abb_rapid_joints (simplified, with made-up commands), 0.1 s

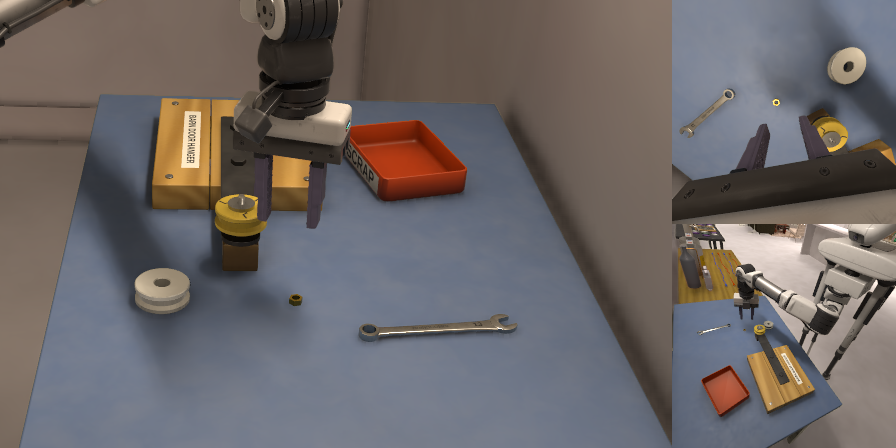R joints -20 108 81 105 70 93 -138, 627 -271 106, 1 -1 -100, -79 62 -1, 42. Torso joints 544. Base. Camera 190 -1199 679, 41 77 -50, 90 -44 7
MoveAbsJ [-20.4,108.4,80.8,104.7,70.1,93.5,-138.4], v10, fine, tool0;
g_MoveTo 41.8;
Set_torso [544.0];
Set_base [0.0,0.0,0.0];

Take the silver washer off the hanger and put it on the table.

MoveAbsJ [-28.2,109.1,77.2,110.6,67.8,94.5,-137.5], v400, fine, tool0;
Set_base [-0.1,0.0,0.0];
